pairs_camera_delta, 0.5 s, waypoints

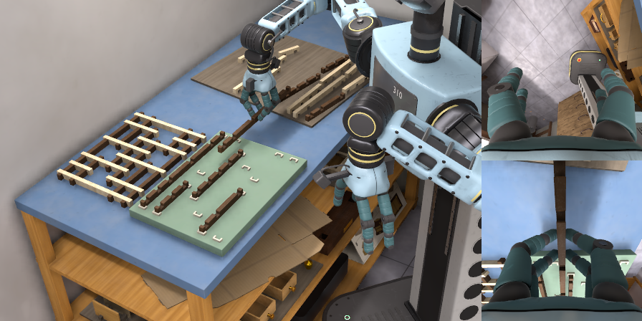R 54 -132 1894, 5 79 61, 82 32 -48, 6, tips 18 -12 130, 19 11 131, -19 11 130, -19 -11 130. L 213 103 1219, 6 80 60, -29 -56 77, 112, tips 19 65 131, 19 -65 131, -19 -65 131, -19 65 131. Base. Camera 1911, -6 -80 -60

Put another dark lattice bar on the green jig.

R: position x=-2 y=+135 z=-178 rotation rx=-0.4 ry=-0.1 rz=-0.6 grip=-6 thumb thumb_x=+0 thumb_y=+11 thumb_z=-5 index index_x=+0 index_y=-19 index_z=-10 middle middle_x=+0 middle_y=-18 middle_z=-8 ring ring_x=+0 ring_y=+17 ring_z=-8 | L: position x=+0 y=+0 z=+0 rotation rx=+0.1 ry=+0.0 rz=+0.0 index index_x=+0 index_y=+0 index_z=+0 middle middle_x=+0 middle_y=+0 middle_z=+0 ring ring_x=+0 ring_y=+0 ring_z=+0 | base forward=+0 left=+0 turn_left=+0.0
